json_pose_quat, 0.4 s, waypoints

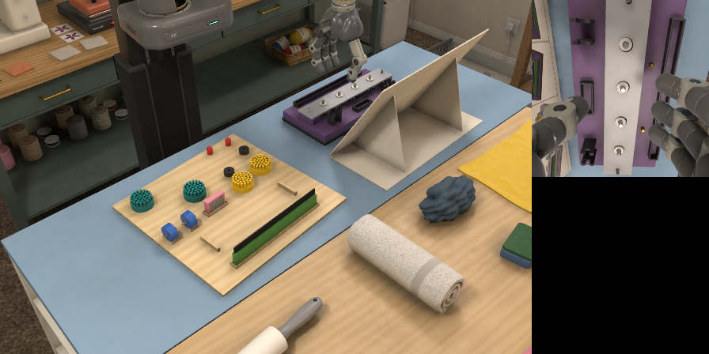R 484 297 1012, 0 -1 -100, -99 -11 1, 64, tips 0 -45 176, 30 43 178, 0 43 178, -30 43 178. Base. Camera 1562 -632 1808, -65 41 -64, 56 83 -4
{"arm": {"position": [0.484, 0.297, 1.012], "rotation": [0.004, 0.747, -0.665, 0.000], "gripper": 0.064, "thumb": [0.000, -0.045, 0.176], "index": [0.030, 0.043, 0.178], "middle": [0.000, 0.043, 0.178], "ring": [-0.030, 0.043, 0.178]}, "base": [0.000, 0.000, 0.000]}

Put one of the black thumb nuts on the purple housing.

{"arm": {"gripper": 0.152, "thumb": [0.000, -0.093, 0.175], "index": [0.030, 0.115, 0.164], "middle": [0.000, 0.090, 0.178], "ring": [-0.030, 0.122, 0.159]}}
